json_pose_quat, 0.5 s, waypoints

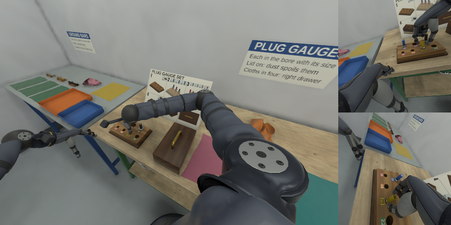R 569 -161 966, 4 3 -100, 98 -20 3, 14, tips 15 26 124, 15 68 125, 7 43 74, -10 40 66, -21 39 60. L 637 48 944, -24 -23 -94, -62 78 -3, 96, tips 15 12 123, 21 -106 124, 4 -106 125, -13 -107 122, -28 -104 102. Base. Head -41 41. Camera 113 -56 1452, 56 -50 -66, -66 -75 0
{"right": {"position": [0.569, -0.161, 0.966], "rotation": [0.000, -0.773, -0.634, -0.024], "gripper": 0.014, "thumb": [0.015, 0.026, 0.124], "index": [0.015, 0.068, 0.125], "middle": [0.007, 0.043, 0.074], "ring": [-0.010, 0.040, 0.066], "little": [-0.021, 0.039, 0.060]}, "left": {"position": [0.637, 0.048, 0.944], "rotation": [0.153, 0.324, -0.931, 0.069], "gripper": 0.096, "thumb": [0.015, 0.012, 0.123], "index": [0.021, -0.106, 0.124], "middle": [0.004, -0.106, 0.125], "ring": [-0.013, -0.107, 0.122], "little": [-0.028, -0.104, 0.102]}, "base": [0.000, 0.000, 0.000], "head": [-0.722, 0.723]}

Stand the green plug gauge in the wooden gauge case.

{"right": {"position": [0.566, -0.164, 1.006], "gripper": 0.015, "middle": [0.007, 0.044, 0.073], "little": [-0.021, 0.039, 0.058]}, "left": {"position": [0.637, 0.048, 0.945]}}
